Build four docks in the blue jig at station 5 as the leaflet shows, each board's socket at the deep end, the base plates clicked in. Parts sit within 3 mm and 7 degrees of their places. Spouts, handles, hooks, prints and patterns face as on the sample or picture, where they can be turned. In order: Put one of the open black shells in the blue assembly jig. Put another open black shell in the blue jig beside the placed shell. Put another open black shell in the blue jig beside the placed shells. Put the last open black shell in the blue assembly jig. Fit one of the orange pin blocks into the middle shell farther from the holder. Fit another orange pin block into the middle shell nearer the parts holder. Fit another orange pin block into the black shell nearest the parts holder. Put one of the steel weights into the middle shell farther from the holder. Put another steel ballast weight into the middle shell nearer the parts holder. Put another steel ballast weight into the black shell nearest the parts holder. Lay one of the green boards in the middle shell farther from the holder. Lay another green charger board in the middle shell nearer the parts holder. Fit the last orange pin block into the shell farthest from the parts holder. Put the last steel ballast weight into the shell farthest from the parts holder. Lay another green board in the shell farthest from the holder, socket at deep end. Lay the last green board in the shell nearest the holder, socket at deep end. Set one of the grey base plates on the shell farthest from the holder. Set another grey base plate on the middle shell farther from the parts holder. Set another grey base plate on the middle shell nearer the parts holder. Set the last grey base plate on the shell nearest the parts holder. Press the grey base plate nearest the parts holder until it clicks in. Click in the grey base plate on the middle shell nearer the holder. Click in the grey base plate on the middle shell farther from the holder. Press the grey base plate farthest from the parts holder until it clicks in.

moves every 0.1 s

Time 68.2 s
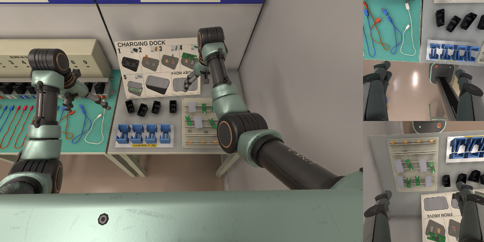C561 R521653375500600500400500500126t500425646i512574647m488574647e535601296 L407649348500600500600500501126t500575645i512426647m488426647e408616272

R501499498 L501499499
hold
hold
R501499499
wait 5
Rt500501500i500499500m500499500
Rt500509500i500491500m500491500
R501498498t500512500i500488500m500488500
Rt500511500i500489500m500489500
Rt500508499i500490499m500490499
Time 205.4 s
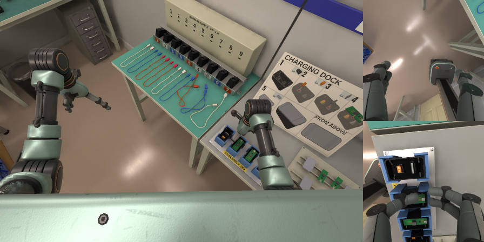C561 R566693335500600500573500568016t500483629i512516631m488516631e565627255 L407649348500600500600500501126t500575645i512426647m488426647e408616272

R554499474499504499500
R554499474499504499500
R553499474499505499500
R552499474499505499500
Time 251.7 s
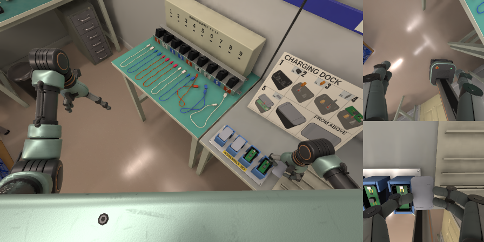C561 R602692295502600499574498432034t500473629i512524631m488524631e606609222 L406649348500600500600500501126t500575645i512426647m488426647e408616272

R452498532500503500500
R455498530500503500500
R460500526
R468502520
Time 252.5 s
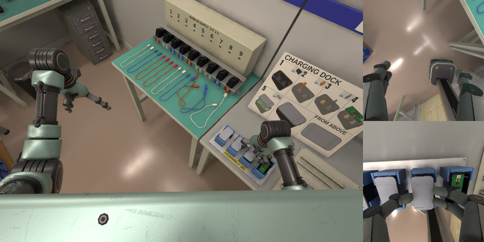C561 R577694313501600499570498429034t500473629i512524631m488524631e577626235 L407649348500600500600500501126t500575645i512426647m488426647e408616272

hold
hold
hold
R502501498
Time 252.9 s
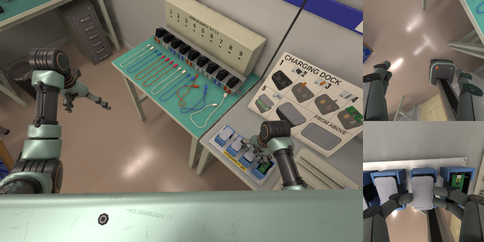C561 R577694313501600499570498429034t500473629i512524631m488524631e577626235 L407649348500600500600500501126t500575645i512426647m488426647e408616272

R502503497
R502505497
R501504499
hold
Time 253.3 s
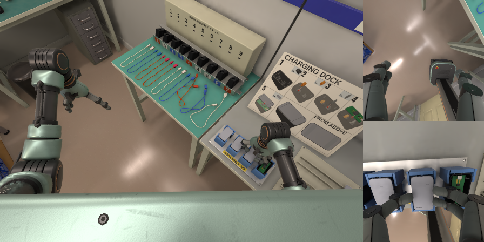C561 R577696313501600499570498429034t500473630i512524631m488524631e577626234 L407649348500600500600500501126t500575645i512426647m488426647e408616272

R500500499
hold
hold
hold
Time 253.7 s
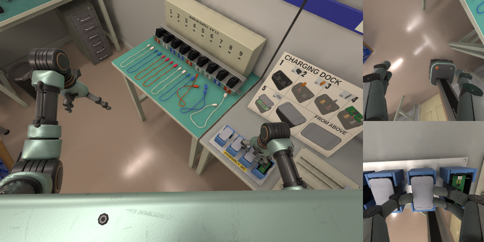C561 R577696312501600499570498429034t500473630i512524631m488524631e577626234 L407649348500600500600500501126t500575645i512426647m488426647e408616272

hold
Rt500502500i500499500m500499500
Rt500501500
Rt500499500i500501500m500501500
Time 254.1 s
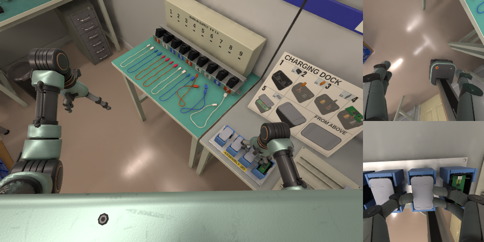C561 R577696312501600499570498429034t500473630i512524631m488524631e577626234 L407649348500600500600500501126t500575645i512426647m488426647e408616272

Rt500497500i500503500m500503500
Rt500495500i500504500m500504500
Rt500497500i500505500m500505500
hold
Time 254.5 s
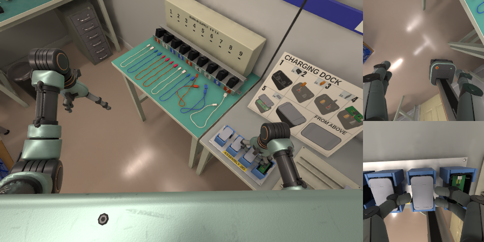C561 R577696312501600499570498429042t500469630i512528631m488528631e577626234 L407649348500600500600500501126t500575645i512426647m488426647e408616272

hold
R501497499
R505492498
R512488494
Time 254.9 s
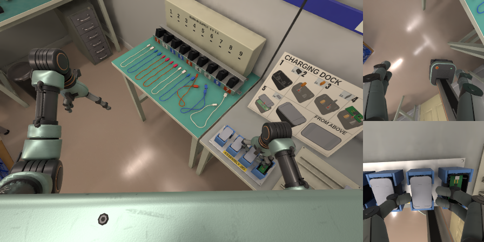C561 R578694312501600499571498429043t500469630i512530631m488530631e578626234 L407649348500600500600500501126t500575645i512426647m488426647e408616272

R526489489
R538493483
R547496480
R550499479
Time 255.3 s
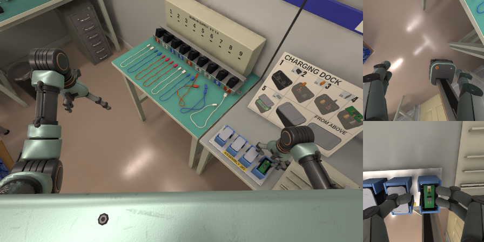C561 R594691305501600499571498429043t500469630i512530631m488530631e594619229 L406649348500600500600500501126t500575645i512426647m488426647e408616272

R552500478
R551500479
R550499479
R551500478
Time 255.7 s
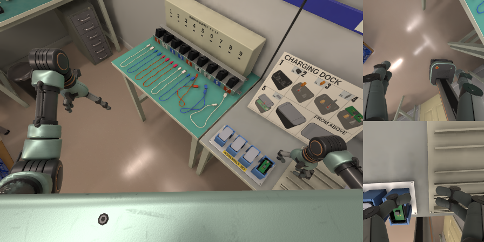C561 R615692297501600499570498429043t500469630i512530631m488530631e613604225 L406649348500600500600500501126t500575645i512426647m488426647e408616272

R551500478
R551500478
R551499478
R550500479
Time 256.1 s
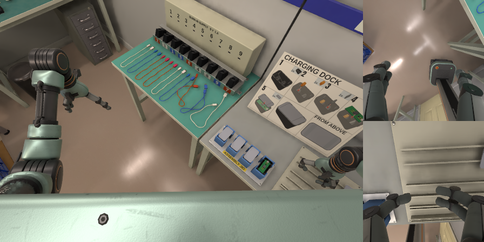C561 R636692288501600499571498429043t500469630i512530631m488530631e624589225 L406649348500600500600500501126t500575645i512426647m488426647e408616272

R551500478500499500500
R550500478
R551499478
R551501478
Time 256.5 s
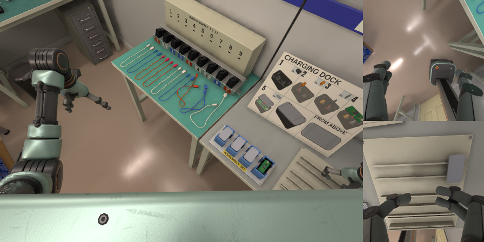C561 R657693279501600499571499430043t500469630i512530631m488530631e628582226 L406649348500600500600500501126t500575645i512426647m488426647e408616272

R550504479
R545509481
R535516485
R523520489
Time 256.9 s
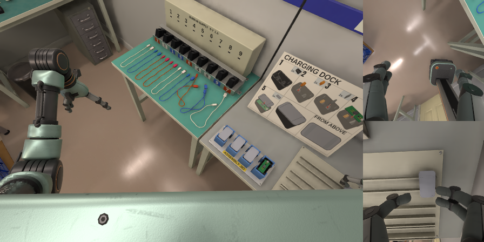C561 R673696273500600499571499430043t500469630i512530631m488530631e624590232 L406649348500600500600500501126t500575645i512426647m488426647e408616273

R509518494
R502512497
hold
hold
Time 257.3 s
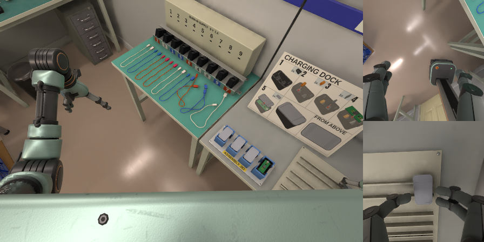C561 R676702271501600499571499430043t500469630i512530631m488530631e621596238 L406649348500600500600500501126t500575645i512426647m488426647e408616272

hold
R500500499
R499503499501501499500
R498506500
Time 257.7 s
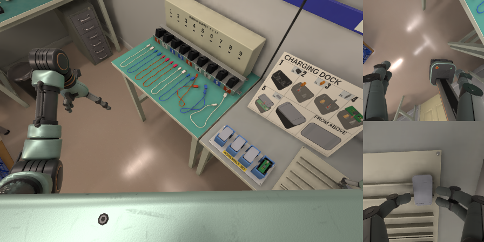C561 R676703271501600499571498429043t500469630i512530631m488530631e620597239 L406649348500600500600500501126t500575645i512426647m488426647e408616272

R499508499501501499500
R500507500
R499506499
R499505500
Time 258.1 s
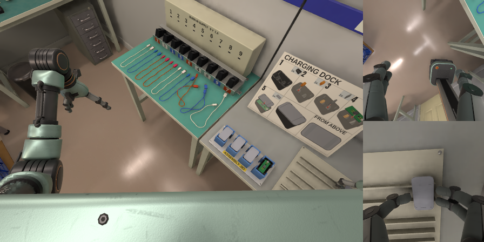C561 R676707272502600500570499429043t500469630i512530631m488530631e619599242 L406649348500600500600500501126t500575645i512426647m488426647e408616272

R499502499
hold
hold
hold
Rt500507500i500494500m500494500
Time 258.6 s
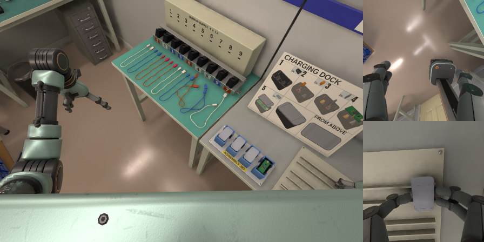C561 R676707272502600500570498429043t500469630i512530631m488530631e618600243 L406649348500600500600500501126t500575645i512426647m488426647e408616272

Ri500488500m500488500
hold
Rt500500499i500500499m500500499
Rt500502498i500501498m500500498
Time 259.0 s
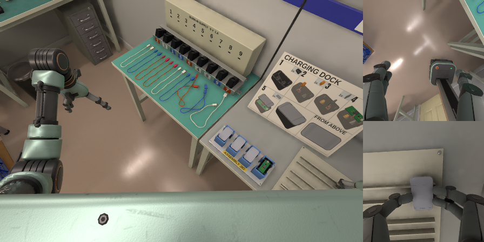C561 R676707272502600500570498429034t500472630i512523632m488523632e618600243 L406649348500600500600500501126t500575645i512426647m488426647e408616272

hold
R499497499t500503499i500499499m500498499
R499488499i500498500
R495478500
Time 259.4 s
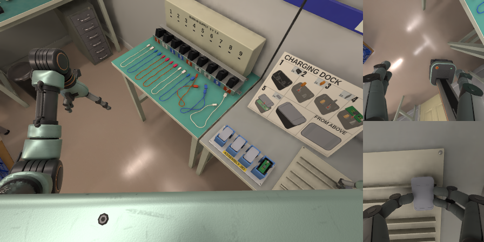C561 R675705271502600500570498429033t500474629i512525630m488524630e619599240 L406649348500600500600500501126t500575645i512426647m488426647e408616272

R482469504
R466469509
R452477514
R445487517
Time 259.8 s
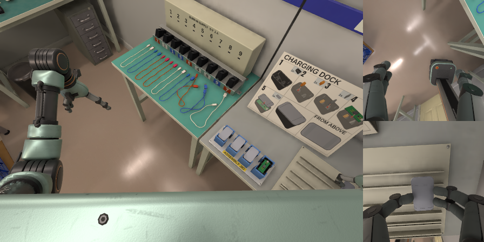C561 R664695276503600500570498429033t500474629i512524630m488524630e627584227 L406649348500600500600500501126t500575645i512426647m488426647e407616273

R441493519
R441495519
R442496518
R442497517
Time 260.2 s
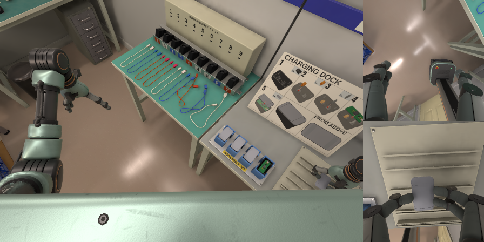C561 R640693283503600500570498429033t500474629i512524630m488524630e628582224 L406649348500600500600500501126t500575645i512426647m488426647e408616272

R443497517500500501500
R443497517
R443497518
R442497518
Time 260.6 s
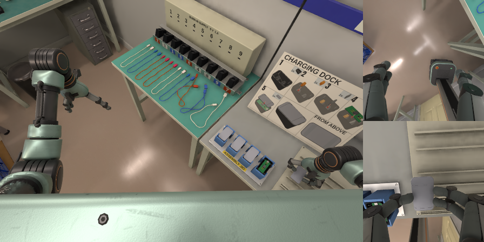C561 R617692291502600499570498429033t500474629i512524631m488524630e619595221 L406649348500600500600500501126t500575645i512426647m488426647e408616272

R443497518
R445498517
R451499515
R461501511499500501500
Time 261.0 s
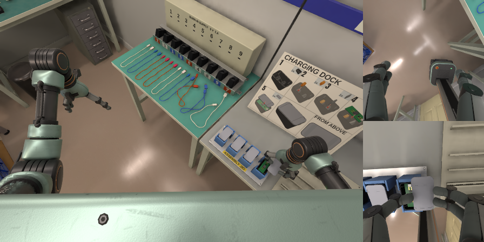C561 R596691298502600500570498429033t500474629i512524631m488524630e602613222 L406649348500600500600500501126t500575645i512426647m488426647e408616272

R477505506
R491507502
R498506500
hold
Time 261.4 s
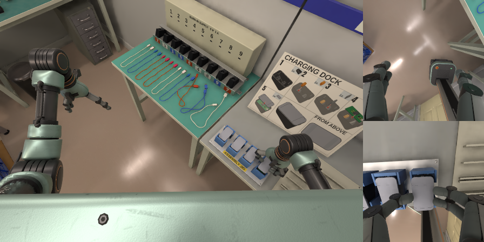C561 R589694300501600498570498429033t500474629i512524631m488524630e594618223 L407649348500600500600500501126t500575645i512426647m488426647e408616272

hold
hold
hold
R500500498500500499500
R501502498500500498500
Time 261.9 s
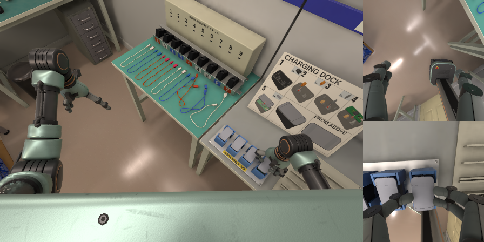C561 R589694300502600498570498429033t500474629i512524631m488524630e594618223 L406649348500600500600500501126t500575645i512426647m488426647e408616272

R501504498
R500504499
R500503499
hold
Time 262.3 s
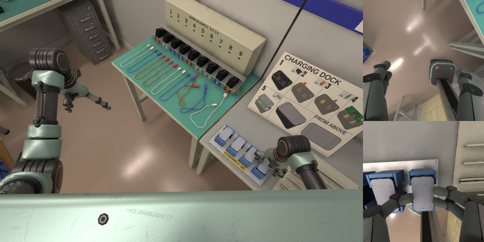C561 R590696300503600498570497429033t500474629i512524631m488524630e592619223 L406649348500600500600500501126t500575645i512426647m488426647e408616272

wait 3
Rt500501500i500499500m500499500
hold
Rt500499500i500501500m500501500
Rt500497500i500503500m500503500
Rt500495500i500504500m500504500
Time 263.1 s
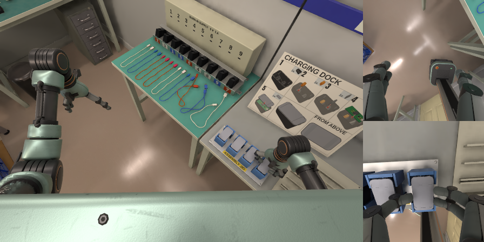C561 R590696300503600498570497429037t500472629i512526631m488526631e592619223 L406649348500600500600500501126t500575645i512426647m488426647e408616272

Rt500497500i500504500m500504500
Rt500498500i500503500m500503500
hold
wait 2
R500498499
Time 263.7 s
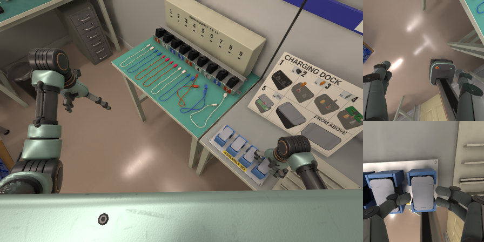C561 R590696300503600498570497429043t500469629i512529631m488529631e592619223 L406649348500600500600500501126t500575645i512426647m488426647e408616272

R500494499
R500491499
R500492499
R500494499
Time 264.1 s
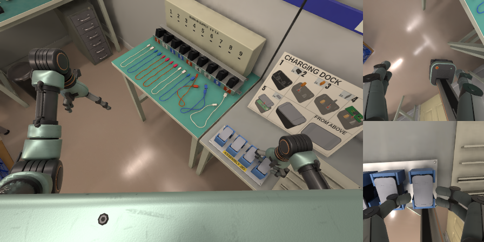C561 R590693300503600499570497429043t500469629i512529631m488529631e594618223 L406649348500600500600500501126t500575645i512426647m488426647e408616272

hold
R500498499
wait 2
Rt500504500i500498500m500498500
Rt500507500i500495500m500495500
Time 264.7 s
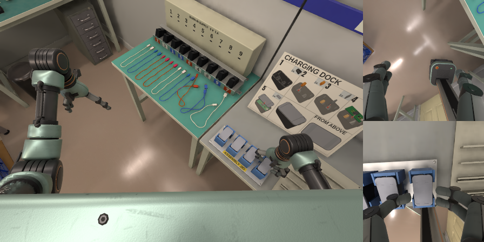C561 R590693300503600498570497429043t500469629i512529631m488529631e594618223 L406649348500600500600500501126t500575645i512426647m488426647e408616272

Ri500495500m500495500
Ri500495500m500495500
Ri500495500m500495500
Rt500501500i500495500m500496500
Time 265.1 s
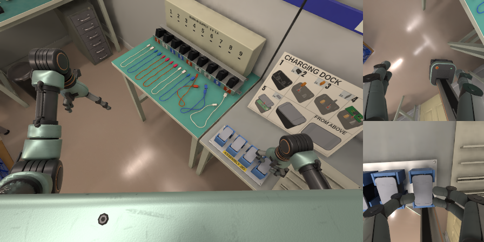C561 R590693300503600498570497429030t500476629i512523631m488523631e594618223 L406649348500600500600500501126t500575645i512426647m488426647e408616272

Rt500502500i500497500m500497500
Rt500498500i500499500m500499500
Rt500502499i500497499m500496499
Rt500499500i500499500m500499500
Rt500504499i500497499m500497499
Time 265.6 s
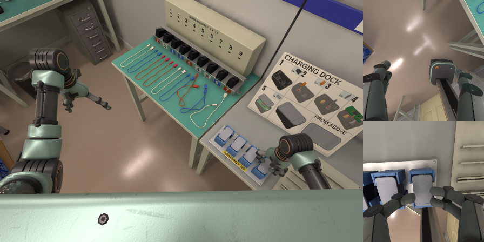C561 R590693300503600498570497429025t500477629i512519630m488519630e594618223 L406649348500600500600500501126t500575645i512426647m488426647e408616272

R500500499t500502500i500501500m500501500
R499501499500500501500
R499504499t500500501
R500506499501500501500
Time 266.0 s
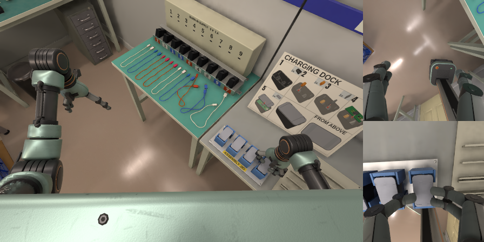C561 R589694300502600498570498429024t500479629i512520630m488520630e594618223 L406649348500600500600500501126t500575645i512426647m488426647e408616272

R500507499
R500508499
R500508499
R500509499
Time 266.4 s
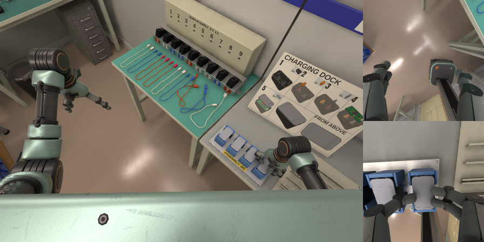C561 R590696300501600499570499429024t500479629i512520630m488520630e593618223 L407649348500600500600500501126t500575645i512426647m488426647e408616272

R500510499i500500501m500500501
R501513499
R501514498i500500501m500501501
R501515498t500502501i500499501m500499501
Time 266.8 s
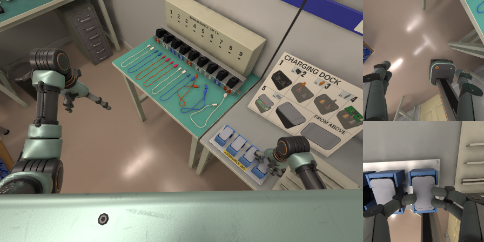C561 R590697302502600500570499429024t500480627i512521628m488521628e593619225 L407649349500600500600500501126t500575645i512426647m488426647e409616274

Rt500505500i500496500m500496500
Rt500507499i500493500m500493500
R502509497t500510498i500491499m500491499
R503501496m500493500
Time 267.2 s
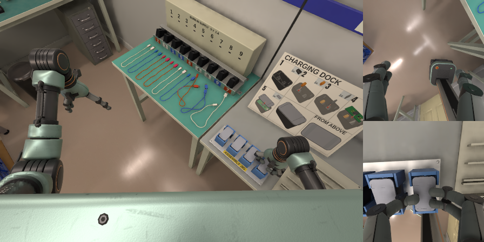C561 R590697301502600499570498429012t500486625i512515626m488515626e593619224 L407649348500600500600500501126t500575645i512426647m488426647e409616273

R502494497t500505500i500496501
R500488499t500498502i500499502m500500502
R499488499t500490505i500507504m500507504
Ri500507503
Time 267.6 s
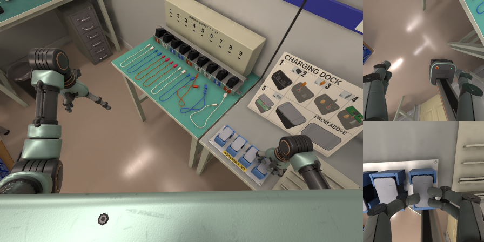C561 R589694300501600499570498429016t500484628i512516630m488516629e594618223 L406649348500600500600500501126t500575645i512426647m488426647e408616272

hold
hold
hold
R497495503
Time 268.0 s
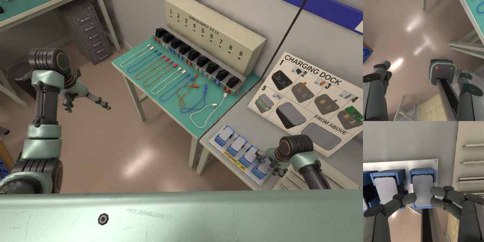C561 R589694300501600499570498429024t500479630i512520631m488520631e594618223 L406649348500600500600500501126t500575645i512426647m488426647e408616272

R492491507
R483491516
R476495523
R475499525
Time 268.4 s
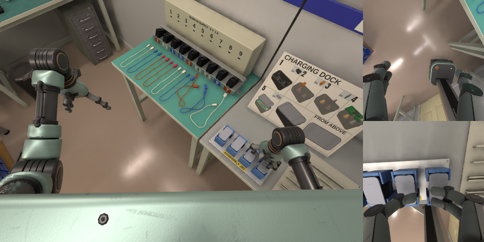C561 R582691308501600499570499429024t500479630i512520631m488520631e587622228 L406649348500600500600500501126t500575645i512426647m488426647e408616273

R478503521499500500500
R486508513 L500499499
R492512507
R498513502
